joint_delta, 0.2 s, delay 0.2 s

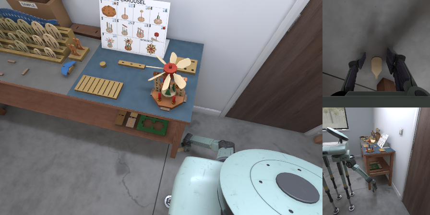R joints 32 48 -130 68 -127 46 129, 576 103 29, 0 0 -100, -89 -46 0, 56. Torso joints 379. Base. Camera 81 222 1541, 50 11 -86, 23 -97 0

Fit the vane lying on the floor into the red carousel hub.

R469476514486480505527500 B500500500
